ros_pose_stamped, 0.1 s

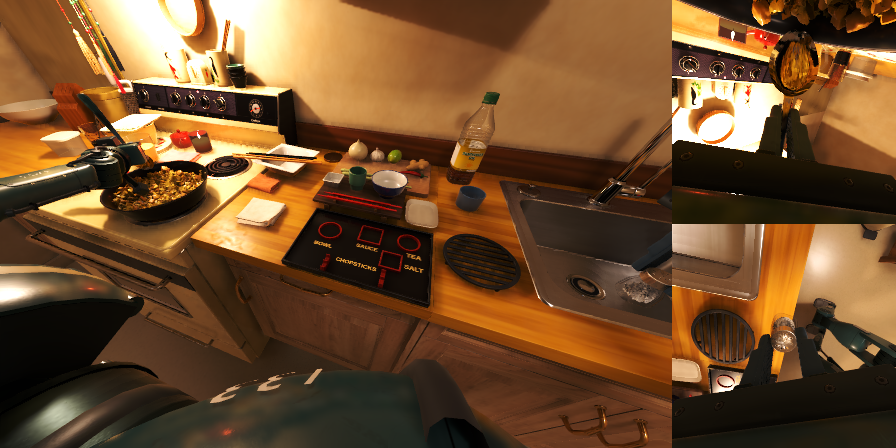R 403 -299 187, 1 0 -100, -91 -42 -1, 28. L 489 798 155, 70 70 -13, -71 70 -1, 8. Base. Head 20 42. Camera 108 29 421, 70 25 -67, 34 -94 0
right_pose: {position: {x: 0.4034, y: -0.2994, z: 0.1866}, orientation: {x: -0.842, y: 0.539, z: -0.003, w: 0.004}}
right_gripper: {position: 0.0279}
left_pose: {position: {x: 0.4890, y: 0.7979, z: 0.1546}, orientation: {x: -0.292, y: 0.693, z: 0.249, w: 0.611}}
left_gripper: {position: 0.0081}
base: {forward: 0.0000, left: 0.0000, turn_left: 0.000}
head: {pan: 0.350, tilt: 0.735}

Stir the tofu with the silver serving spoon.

right_pose: {position: {x: 0.4035, y: -0.2994, z: 0.1869}, orientation: {x: -0.842, y: 0.539, z: -0.003, w: 0.004}}
right_gripper: {position: 0.0189}
left_pose: {position: {x: 0.4917, y: 0.7990, z: 0.1576}, orientation: {x: -0.289, y: 0.694, z: 0.247, w: 0.612}}
left_gripper: {position: 0.0000}
